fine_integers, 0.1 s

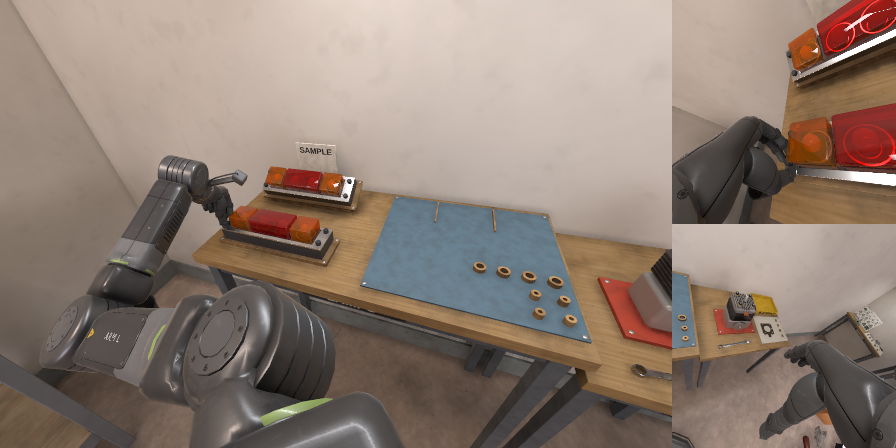R 431 -58 338, 0 0 -100, 100 0 0, 96, tips 15 -12 123, 21 106 124, 4 106 125, -13 107 122, -28 104 102. L -29 767 58, -4 2 -100, -21 -98 -1, 13, tips 14 -30 124, 24 -59 125, 6 -57 125, -10 -42 58, -22 -42 52. Base. Head 69 36. Camera 62 84 484, 25 76 -60, 93 -36 -7
43085,-5753,33755,22217,22192,-42,9600,1495,-1203,12307,2111,10564,12424,395,10632,12533,-1254,10667,12163,-2815,10435,10223,-2930,76712,5785,-31062,3369,659,1331,1448,-2953,12398,2361,-5874,12524,630,-5694,12546,-963,-4231,5761,-2176,-4162,5214,0,0,0,12006,6211

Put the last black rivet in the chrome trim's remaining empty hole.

43077,-5739,33756,22226,22203,-66,9600,1492,-1201,12307,2112,10562,12425,393,10631,12533,-1256,10666,12164,-2816,10434,10224,-2939,76708,5739,-31060,3363,664,2710,1548,-2353,12498,2361,-6674,12523,621,-6637,12549,-963,-4131,6161,-2172,-3983,5499,-2,3,-2,12002,6211
